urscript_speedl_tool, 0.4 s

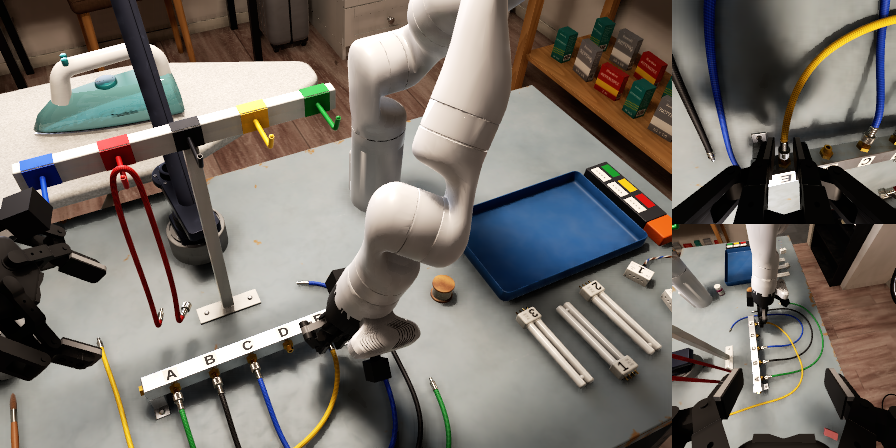R -226 436 302, 64 75 15, 22 1 -98, 85. L -10 721 450, -29 95 16, -89 -20 -40, 21. Camera 779, 0 73 68, 100 1 0

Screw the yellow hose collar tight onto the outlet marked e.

speedl(in_tool([0.000, 0.000, 0.000, 0.00, 0.00, 0.00]), a=5) # right
rq_move(0) # right
speedl(in_tool([0.000, 0.012, 0.001, 0.72, 0.01, -0.20]), a=5) # left
rq_move(192) # left
